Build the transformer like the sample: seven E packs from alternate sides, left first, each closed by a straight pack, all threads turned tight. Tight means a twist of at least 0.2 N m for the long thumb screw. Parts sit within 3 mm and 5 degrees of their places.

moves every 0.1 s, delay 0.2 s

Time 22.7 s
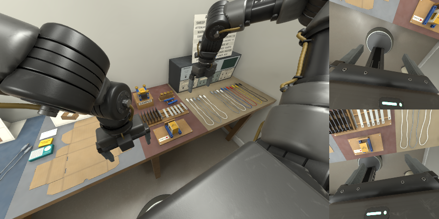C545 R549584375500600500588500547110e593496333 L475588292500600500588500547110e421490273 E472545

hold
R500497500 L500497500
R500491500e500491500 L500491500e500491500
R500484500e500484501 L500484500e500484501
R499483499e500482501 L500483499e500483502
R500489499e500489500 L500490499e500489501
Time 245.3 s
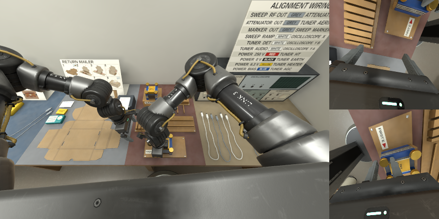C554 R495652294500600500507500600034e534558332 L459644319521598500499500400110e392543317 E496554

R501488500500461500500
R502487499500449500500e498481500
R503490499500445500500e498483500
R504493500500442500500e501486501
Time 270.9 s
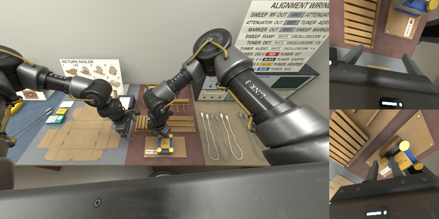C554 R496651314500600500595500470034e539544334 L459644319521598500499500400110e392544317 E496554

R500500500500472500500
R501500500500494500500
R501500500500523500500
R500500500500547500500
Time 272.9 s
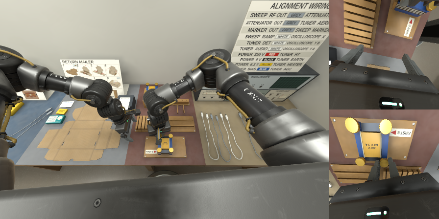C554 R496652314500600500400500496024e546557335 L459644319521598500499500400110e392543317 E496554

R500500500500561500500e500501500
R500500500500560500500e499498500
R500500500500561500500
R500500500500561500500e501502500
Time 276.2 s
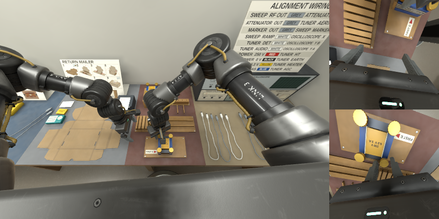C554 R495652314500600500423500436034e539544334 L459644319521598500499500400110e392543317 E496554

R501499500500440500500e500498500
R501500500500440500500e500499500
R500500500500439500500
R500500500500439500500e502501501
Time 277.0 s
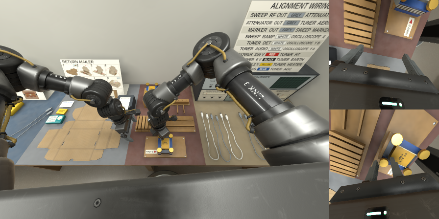C554 R496652314500600500578500437034e539544334 L459644319521598500499500400110e392543317 E496554

R500500500500444500479
R500499500500465500500
R500499500500491500500
R500500500500523500500
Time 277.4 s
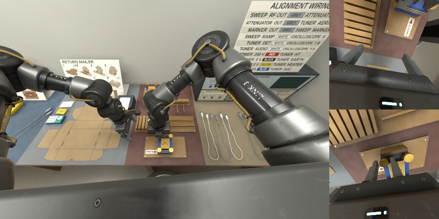C554 R496652314500600500599500515029e538543333 L459644319521598500499500400110e392543317 E496554

R500500500500548500500
R500500500500559500500
R500500500500560500500
R500500500500561500500
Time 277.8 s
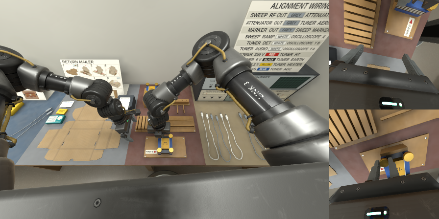C554 R496652314500600500596500474024e540546334 L459644319521598500499500400110e392543317 E496554

R500500500500561501500
R500500500500561501500
R500500500500561501500e504509501
R500500500500561500500
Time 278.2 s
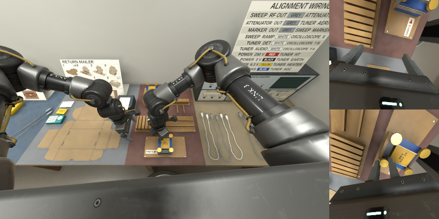C554 R496652314500600500540500408024e544552335 L459644319521598500499500400110e392543317 E496554

R500500500500561500500
R500500500500560500500
R500500500500561500500
R500500500500562500500e500500500
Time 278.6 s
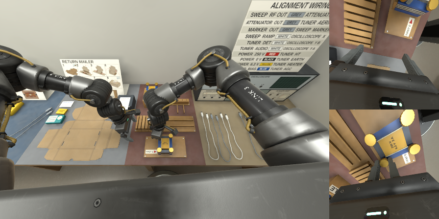C554 R496652314500600500454500411024e545556335 L459643319521598500499500400110e392543317 E496554

R500500500500561501500
R500500500500561501500e501501500
R500500500500561500500e499497500
R500500500499561500500e499497500
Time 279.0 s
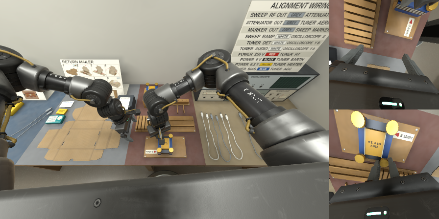C554 R496652314500600501402500480024e546557335 L459644319521598500499500400110e392543317 E496554

R500500500500560501500e501502500
R500500500500561500500e499498500
R500500500500561500500
R500500500500561500500e500501500
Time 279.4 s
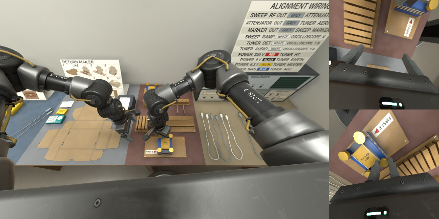C554 R496652314500600501423500564024e545557335 L459644319521598500499500400110e392544317 E496554

R500500500500561501500e499497500
R500500500500560501500
R500500500500561500500e503508500
R500500500500561500500e500500500
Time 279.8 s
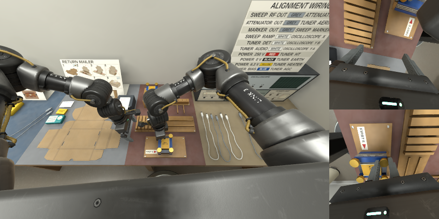C554 R496652314500600501501499600024e546557335 L459644319521598500499500400110e392543317 E496554

R500500500500558501510e499496500
R500500500500537501500
R500500500499514500500
hold
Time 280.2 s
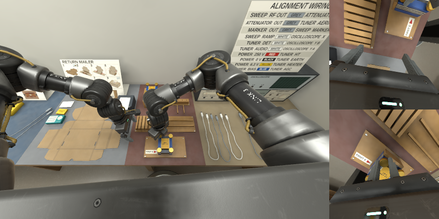C554 R496652314500600501575500566024e546557335 L459644319521598500499500400110e392543317 E496554

R501500500500500500500
hold
hold
hold
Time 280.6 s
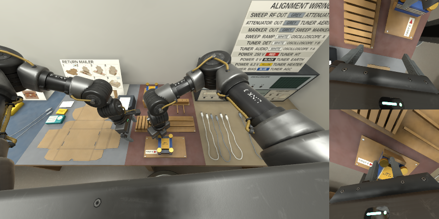C554 R496652314500600500579500562034e546558335 L459644319521598500499500400110e392543317 E496554

hold
R500500499500475500500
R500500499500450500500
R500499500500440500500e494487499
R500499500500440500500
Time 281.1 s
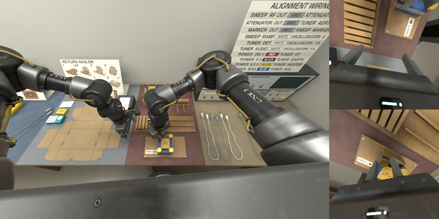C554 R496652314500600500561500579034e545556335 L459644319521598500499500400110e392543317 E496554

R500500500500439500500
R500501500500439500500e494488499
R500499500500438500500
R500499500501439500500
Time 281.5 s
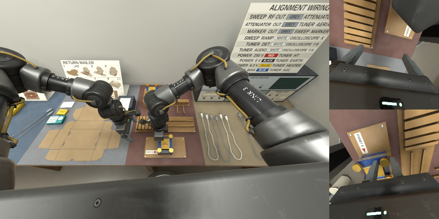C554 R496653314500600500477500597034e543552335 L459645319521598500499500400110e392545317 E496554

R500498500500439500500e493485498
R501501499500440500500
R500500500500439500500e498496499
R500501500500438500500
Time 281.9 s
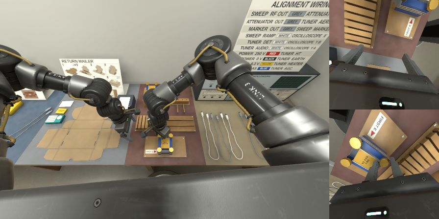C554 R496652314500600500410500544034e540546334 L459644319521598500499500400110e392544317 E496554

R500499501500440500500
R500498501500439500500e501499501
R500500499500439500500
R500501499500438500500e501503501
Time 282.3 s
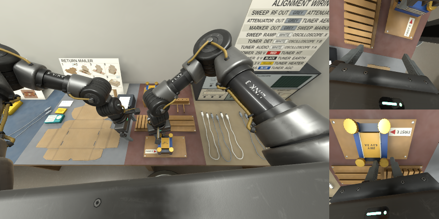C554 R496650314500600500410500457034e540543334 L459642319521598500499500400110e392542316 E496554

R501501500500439500500e501503500
R500500500500439501500
R500500500500440500500e502500501
R500499500501439500500
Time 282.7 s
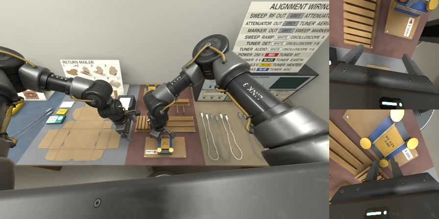C554 R496652314500600500477500403034e540544334 L459644319521598500499500400110e392543317 E496554

R500500500500439500500e502503501
R500500500500439500500
R500500500500439500500e500499500
R500500500500439500500e500501500
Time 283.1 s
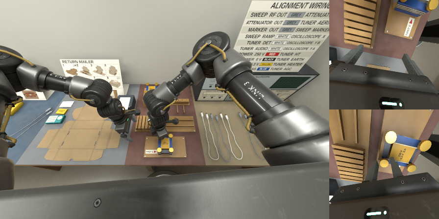C554 R496652314500600500562500421034e540545334 L459644319521598500499500400110e392543317 E496554

R500500499500440500500
R500500500500443500479
R500500499500464500500
R500499500500491500500
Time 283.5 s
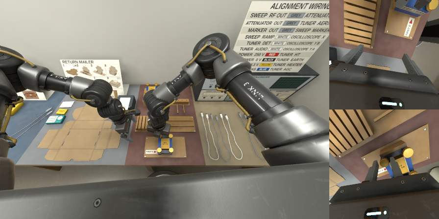C554 R496653314500600500600500498034e539544333 L459644319521598500499500400110e392544317 E496554

R500499500500523500500
R500499500500548500500
R500500500500559500500
R500500500500561500500
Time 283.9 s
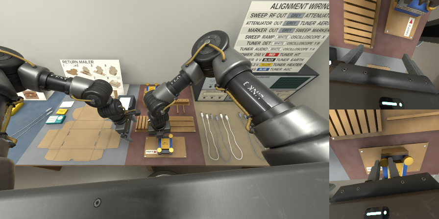C554 R496653314500600500600500496024e540545334 L459644319521598500499500400110e392544317 E496554

R500500500500560500500
R500500500500561500500
R500500500500560501500
R500500500500561501500
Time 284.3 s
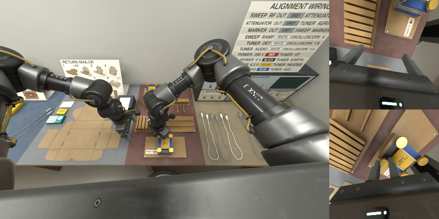C554 R496653314500600500560500420024e543551335 L459644319521598500499500400110e392544317 E496554

R500500500500561500500
R500500500500562500500e505508501
R500500500500561500500
R500500500500560500500e501503500
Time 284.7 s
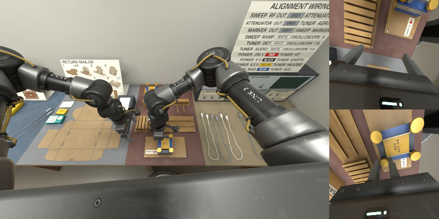C554 R496653314500600500474500403024e545556335 L459644319521598500499500400110e392544317 E496554

R500500500500560500500e499498500
R500500500500562500500
R500500500500562501500e500500500
R500499500500561501500e500498500
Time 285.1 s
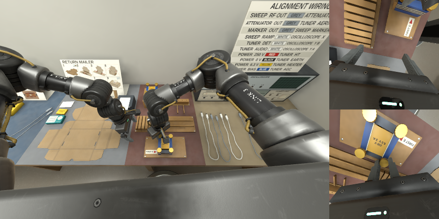C554 R496652314500600500409500459024e545557335 L459644319521598500499500400110e392544317 E496554

R500500500500560500500
R500500500500561500500e499497500
R500500500500561501500
R500500500500561501500e504502501
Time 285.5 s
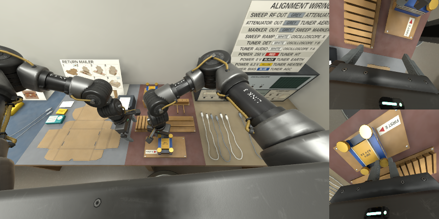C554 R496652314500600500411500545024e545557335 L459644319521598500499500400110e392544317 E496554

R500500500500561500500e499498500
R500500500500561500500e499497500
R500500500500560500500e501503500
R500500500500561500500e500499500
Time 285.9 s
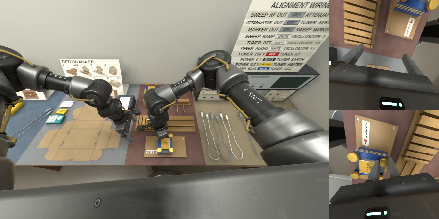C554 R496652314500600501479500598024e545557335 L459644319521598500499500400110e392543317 E496554

R500500500500561501500e500499500
R500500500500557501510
R500499500500537500500
R500499500500514500500
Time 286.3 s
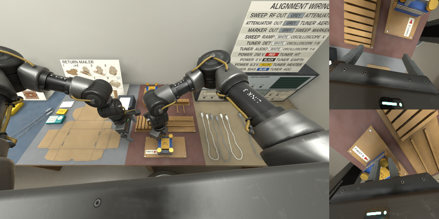C554 R496653314500600501563500578024e546558335 L459644319521598500499500400110e392544317 E496554

hold
hold
hold
hold
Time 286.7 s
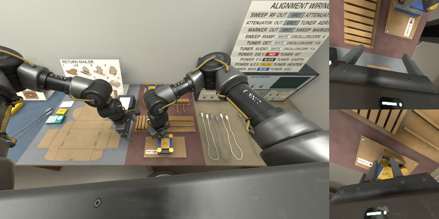C554 R496652314500600501578500562034e546559335 L459644319521598500499500400110e392544317 E496554

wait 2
R500500500500477500500
R500500500500453500500e497491500
R500500500500443500500
R500500500500443500500e494487499
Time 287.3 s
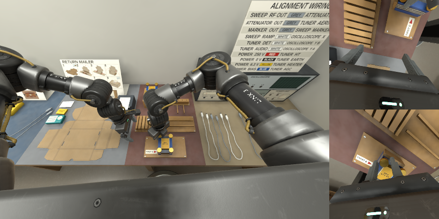C554 R496652314500600501554500584034e545557335 L459644319521598500499500400110e392544317 E496554

R500500499500443500500
R501500500500443500500
R501500500500443500500
R500499500500442500500e493487498
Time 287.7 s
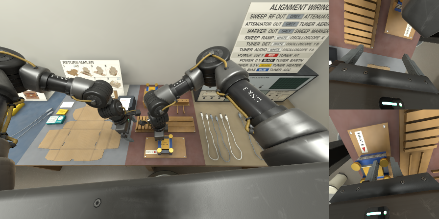C554 R496654314500600500473500596034e544553335 L459645319521598500499500400110e392545317 E496554

R500500500500442500500
R500499500500442500500
R500499500501443500500e491485497
R500500499501442500500e493489498
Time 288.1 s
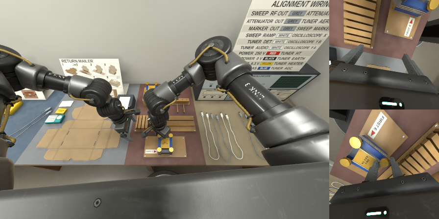C554 R496651314500600500410500544034e542546334 L459642319521598500499500400110e392542316 E496554

R500500500500443500500e500501500
R500501500500443500500
R500500500500442500500e500500500
R500499500500446500479e500500500
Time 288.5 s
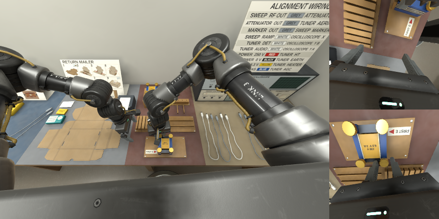C554 R496652314500600500407500462034e540545334 L459644319521598500499500400110e392543317 E496554

R500500499500466500500
hold
R500500500500498500500
hold
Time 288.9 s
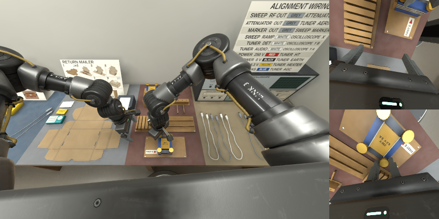C554 R496653314500600500438500421024e540545334 L459644319521598500499500400110e392544317 E496554

hold
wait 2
R500500500500523500500
R500500500500546500500
R500500500500556500500
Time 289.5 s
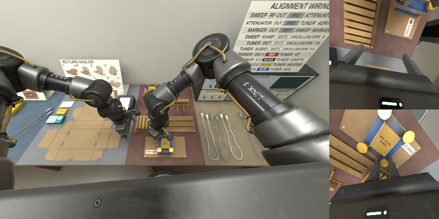C554 R496653314500600500436500423024e540546334 L459644319521598500499500400110e392544317 E496554

R500500500500555500500
R500500500500555500500e507510502
R500500500500556500500
R500500500500556500500
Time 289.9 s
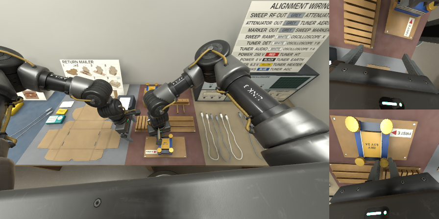C554 R496652314500600500400500492024e543551335 L459644319521598500499500400110e392544317 E496554

R500500500500556501500
R500500500500556501500e506508501
R500500500500556500500
R500500499500556500500e502506500
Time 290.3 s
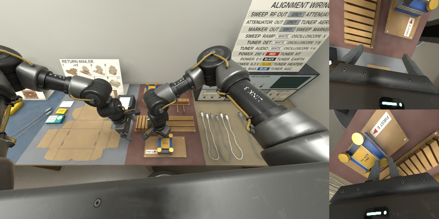C554 R496652314500600500426499567024e545555335 L459643319521598500499500400110e392543317 E496554

R499500499500557500500e499499500
R500500500499556500500
R501500500499553500500e502505500
R501500500500534500500
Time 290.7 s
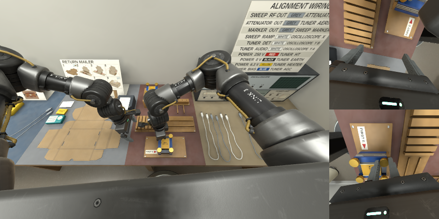C554 R496652314500600501498499600025e546557335 L459644319521598500499500400110e392543317 E496554

R500500500500514500500
hold
hold
R500500500500500500510
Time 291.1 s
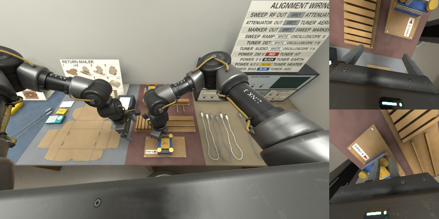C554 R496652314500600500537500593024e546558335 L459644319521598500499500400110e392544317 E496554

R500500500500500500509
hold
hold
R500494500e498493500
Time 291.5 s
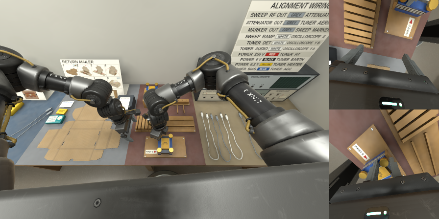C554 R496652314500600500537500593034e546558335 L459644319521598500499500400110e392543317 E496554

R500483500e498478501
R509476502500500502500e510469504
R524475506500500503500
R539480511500500505540
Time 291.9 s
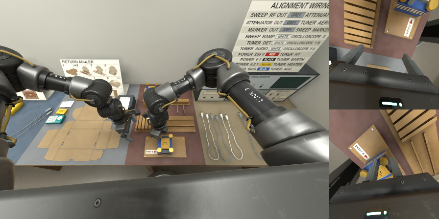C554 R496647314500600500537500593033e547550336 L459643319521598500499500400110e392543317 E496554

R549491513500500506540
R552496514500500507540
R551498513500500506539
R546498512500500505500e567499489
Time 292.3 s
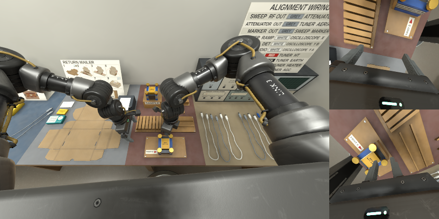C554 R513642319492600501537502593048e573548338 L459645319521598500499500400110e392544317 E496554

R538498510500500505500e557498487
R528498508500500504500
R519498506500500502500
R511502502
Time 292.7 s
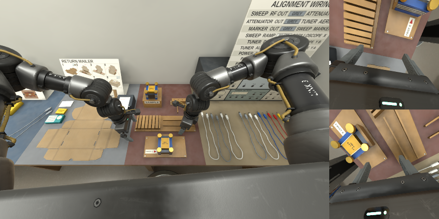C554 R531640323484599501537505593080e598547332 L459644319521598500499500400110e392544317 E496554

R504500501500500500500
hold
hold
hold
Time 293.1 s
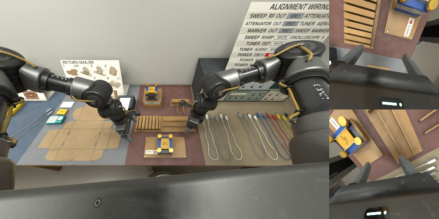C554 R535641324483598501537506593080e602548331 L459645319521598500499500400110e392544317 E496554

hold
hold
hold
hold
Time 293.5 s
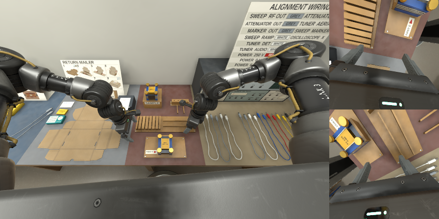C554 R535641324483598501537506593080e602548331 L459645319521598500499500400110e392544317 E496554

hold
hold
hold
hold
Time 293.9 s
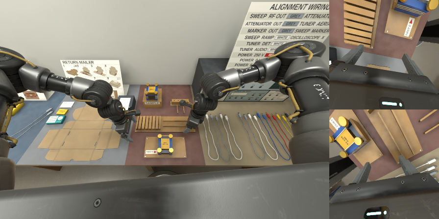C554 R535641324483599501537506593080e602548331 L459645319521598500499500400110e392544317 E496554

hold
hold
hold
hold
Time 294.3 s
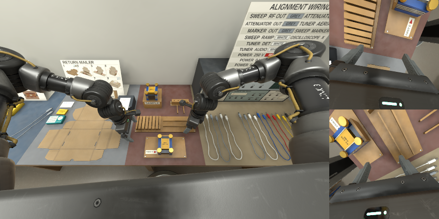C554 R535641324483598501537506593080e602548331 L459645319521598500499500400110e392544317 E496554

done
